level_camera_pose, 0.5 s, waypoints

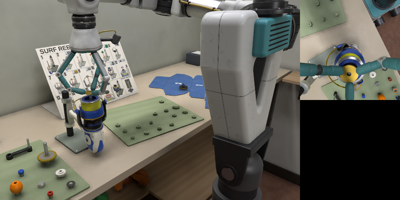R -168 301 702, 0 100 0, -24 0 -97, 24, tips 0 -18 166, 16 9 167, -16 9 167. Camera 486, 0 39 92, 100 -1 0
R458575426500600500476500403024t500500500i500500500m500500500

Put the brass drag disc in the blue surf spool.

R457578426500600500477500403010t500504498i496496497m505497498
